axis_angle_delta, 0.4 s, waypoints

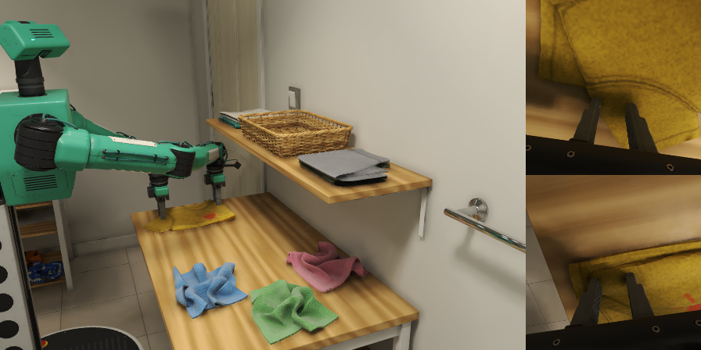R 647 161 29, 0 0 -100, -1 -100 0, 31. L 417 120 23, -1 0 -100, 1 -100 0, 31. Base. Camera 193 -1525 679, 35 89 -30, 93 -37 -2

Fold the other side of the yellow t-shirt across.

right position: -0.2 -0.3 -0.9; rotation: -0.31 -0.95 -0.02 0.5
left position: -0.1 0.0 -1.2
base: 0.0 0.0 0.0
